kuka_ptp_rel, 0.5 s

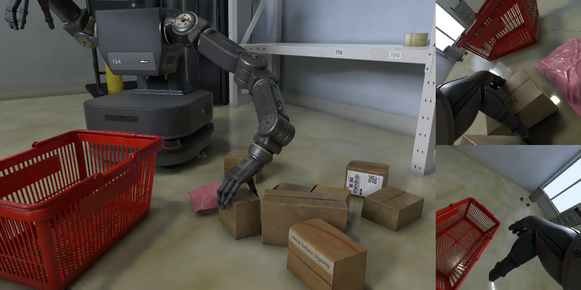R joints 134 13 -113 89 -82 69 -108, 543 9 516, 0 0 -100, 100 0 0, 81, tips 13 -10 103, 18 89 104, 3 90 105, -11 90 102, -24 88 86. L joints 36 60 -50 45 120 -60 -90, 481 508 82, 1 -1 -100, -66 75 -2, 81, tips 13 11 103, 18 -89 104, 3 -90 105, -11 -90 102, -24 -88 86. Torso joints 44. Camera 1260 734 483, -90 -32 -30, -33 94 -2

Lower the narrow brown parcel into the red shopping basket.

L: PTP_REL {A1 -0.16, A2 -0.03, A3 0.04, A4 0.09, A5 0.02, A6 0.15, A7 -0.01}
L: SET_thumb({thumb_x 0.1, thumb_y -8.2, thumb_z 1.7})
L: SET_index({index_x 0.0, index_y 2.0, index_z 1.0})
L: SET_middle({middle_x 0.0, middle_y 3.0, middle_z 0.0})
L: SET_ring({ring_x 0.0, ring_y 3.0, ring_z 0.0})
L: SET_little({little_x 0.0, little_y 2.0, little_z 1.0})
